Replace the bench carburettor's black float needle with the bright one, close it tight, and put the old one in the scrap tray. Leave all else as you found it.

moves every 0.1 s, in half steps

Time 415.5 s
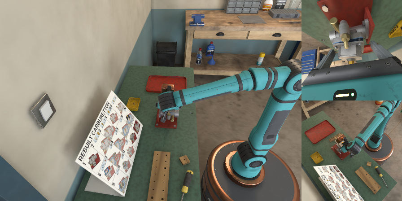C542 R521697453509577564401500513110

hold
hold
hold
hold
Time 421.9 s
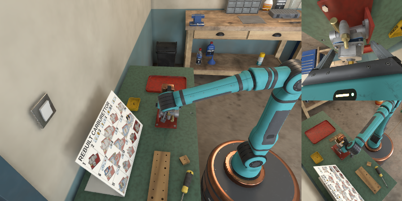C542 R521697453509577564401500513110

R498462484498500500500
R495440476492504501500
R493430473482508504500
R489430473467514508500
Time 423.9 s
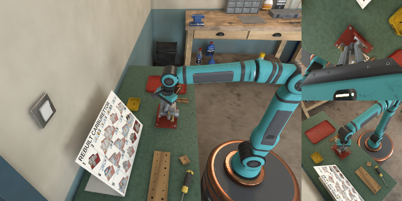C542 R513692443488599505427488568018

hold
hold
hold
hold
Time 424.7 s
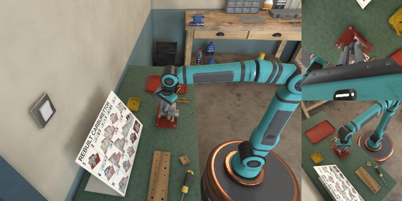C542 R513692443488599505427488568018

hold
hold
hold
hold
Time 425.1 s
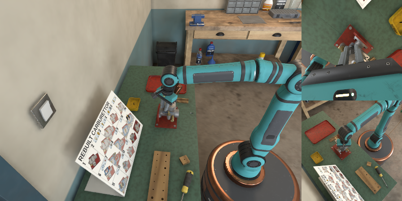C542 R513692443488599505427488568018

hold
hold
hold
hold
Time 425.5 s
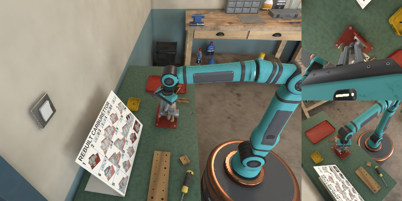C542 R513692443488599505427488568018

hold
hold
hold
hold
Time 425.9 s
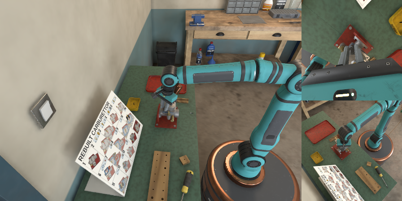C542 R513692443488599505427488568018

hold
hold
hold
hold
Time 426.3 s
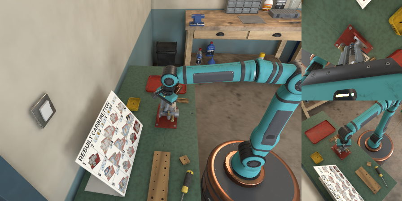C542 R513692443488599505427488568018

hold
hold
hold
hold
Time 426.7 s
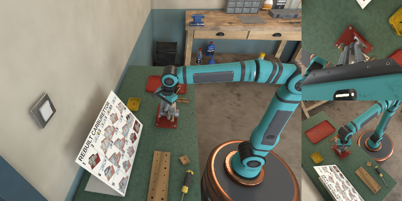C542 R513692443488599505427488568018

hold
hold
hold
hold
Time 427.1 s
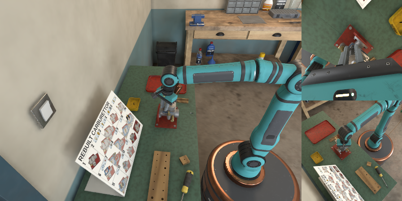C542 R513692443488599505427488568018

hold
hold
hold
hold
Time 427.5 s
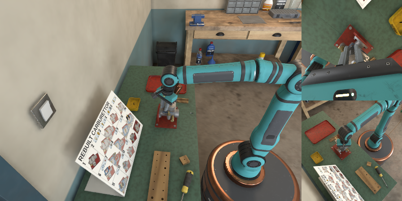C542 R513692443488599505427488568018

hold
hold
hold
hold
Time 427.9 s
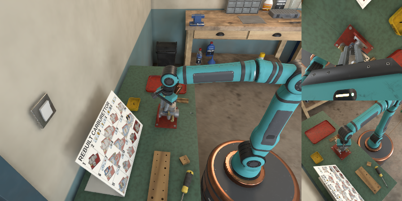C542 R513692443488599505427488568018

hold
hold
hold
hold
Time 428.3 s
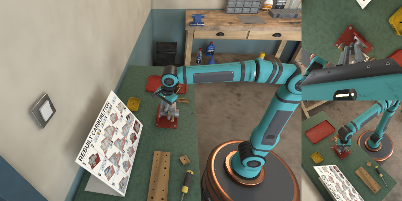C542 R513692443488599505427488568018

hold
hold
hold
hold
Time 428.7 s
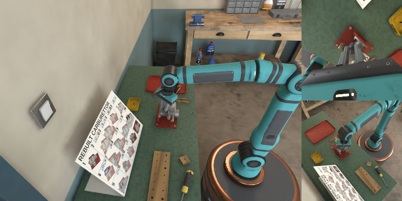C542 R513692443488599505427488568018

hold
hold
hold
hold
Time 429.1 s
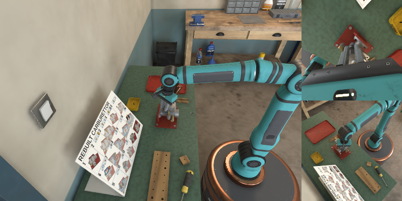C542 R513692443488599505427488568018

hold
hold
hold
hold
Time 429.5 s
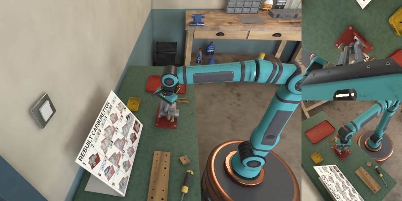C542 R513692443488599505427488568018

hold
hold
hold
hold
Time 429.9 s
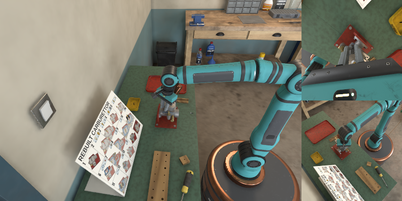C542 R513692443488599505427488568018

hold
hold
hold
hold
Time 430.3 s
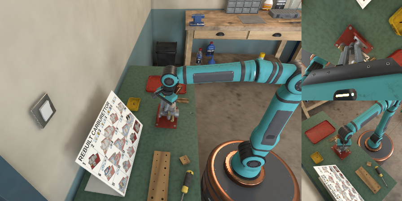C542 R513692443488599505427488568018

hold
hold
hold
hold
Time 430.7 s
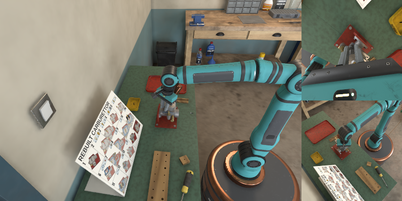C542 R513692443488599505427488568018

hold
hold
hold
hold
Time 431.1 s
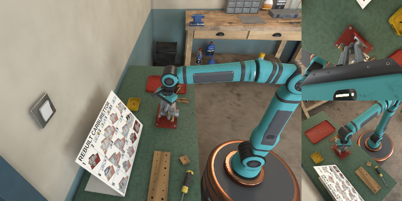C542 R513692443488599505427488568018

hold
hold
hold
hold
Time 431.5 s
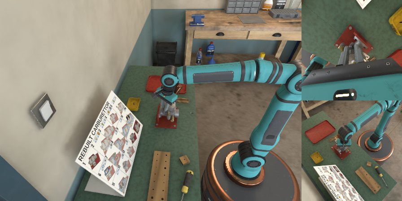C542 R513692443488599505427488568018

hold
hold
hold
hold
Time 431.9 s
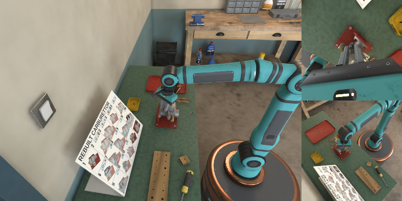C542 R513692443488599505427488568018

R502502498
R504508496
R504512496
R502512498
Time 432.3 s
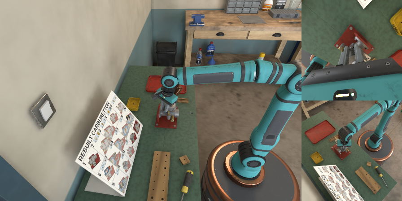C542 R514693443489599505427488568018

R500508500
R500508500
hold
R502502500
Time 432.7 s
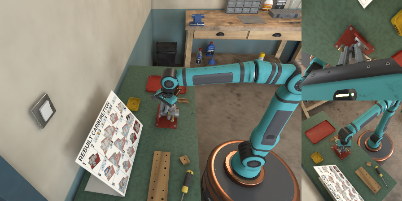C542 R513695443489599505427488568018

hold
hold
hold
hold
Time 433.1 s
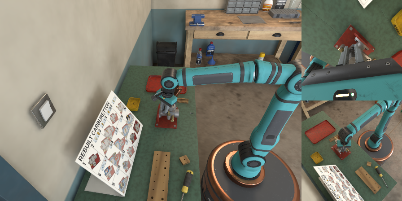C542 R513695443489599505427488568018

hold
hold
hold
hold
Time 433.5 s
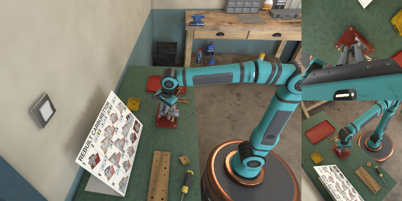C542 R513695443489599505427488568018

hold
hold
hold
hold
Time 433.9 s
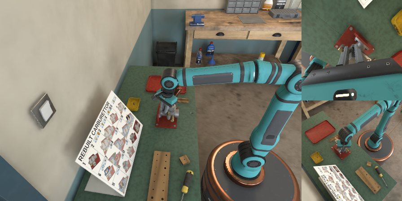C542 R513695443488599505427488568018

hold
hold
hold
hold
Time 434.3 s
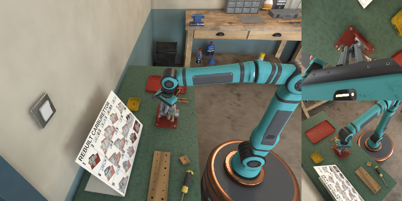C542 R513695443488599505427488568018

hold
hold
hold
hold
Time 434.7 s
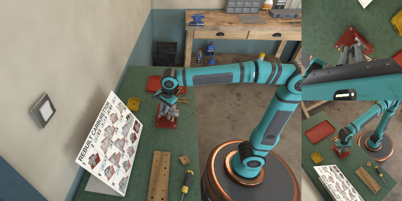C542 R513695443489599505427488568018

hold
hold
hold
hold
